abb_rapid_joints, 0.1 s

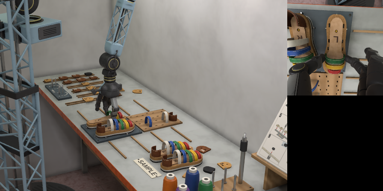R joints 44 68 -9 128 -27 -18 -86, 290 -313 67, -1 1 -100, 43 90 0, 56, tips 0 -41 175, 30 98 176, 0 39 177, -30 103 174. Torso joints 789. Base. Camera -1354 -1748 1020, 75 56 -36, 60 -80 1
MoveAbsJ [43.8,68.3,-8.8,128.5,-26.9,-17.8,-86.2], vmax, fine, tool0;
g_MoveTo 56.4;
Set_thumb [0.0,-41.0,175.2];
Set_index [30.3,97.8,175.6];
Set_middle [0.0,38.7,177.5];
Set_ring [-30.3,102.7,173.6];
Set_torso [789.0];
Set_base [0.0,0.0,0.0];

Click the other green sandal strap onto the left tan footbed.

g_MoveTo 41.1;
Set_thumb [0.0,-17.9,170.1];
Set_index [30.3,97.7,175.7];
Set_middle [0.0,3.7,166.5];
Set_ring [-30.3,108.5,169.9];
